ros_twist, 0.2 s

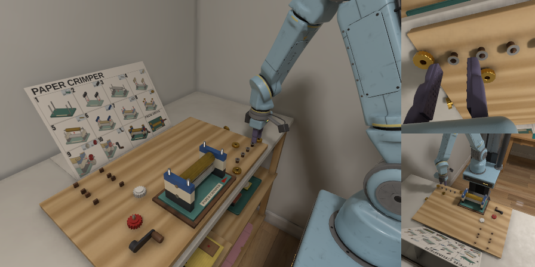R 422 -153 869, 1 0 -100, 0 100 0, 31. Camera 207 479 1277, 50 -69 -52, -81 -59 2

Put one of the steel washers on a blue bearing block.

twist: {linear: {x: 0.036, y: -0.035, z: -0.030}, angular: {x: 0.00, y: 0.00, z: 0.00}}
gripper: {position: 0.023}
